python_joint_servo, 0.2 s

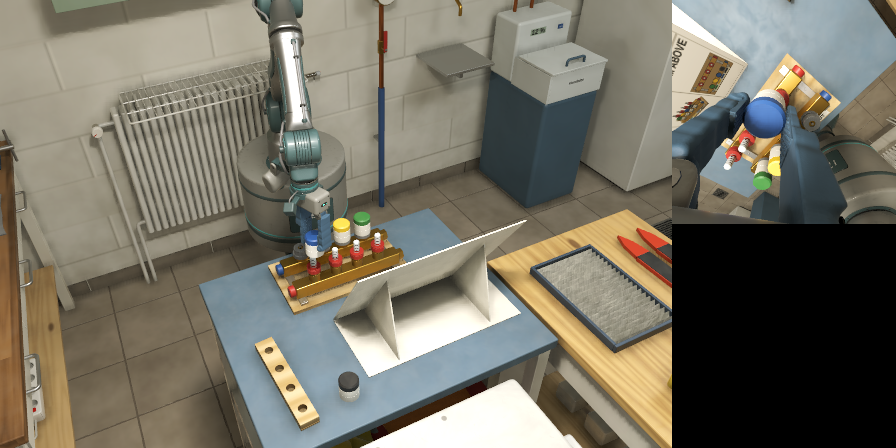R joints 14 18 116 -2 45 -127, 483 -120 1050, 2 -3 -100, -91 -41 -1, 43. Torso joints 226. Base. Camera 1544 -451 1973, -73 28 -63, 39 92 -5
arm.servo_j([0.247, 0.307, 2.020, -0.034, 0.787, -2.213])
arm.gripper.move(0.043)
torso.move(0.226)
base.move(0.000, 0.000, 0.000)

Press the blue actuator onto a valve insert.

arm.servo_j([0.224, 0.223, 2.169, -0.012, 0.745, -2.206])
arm.gripper.move(0.033)
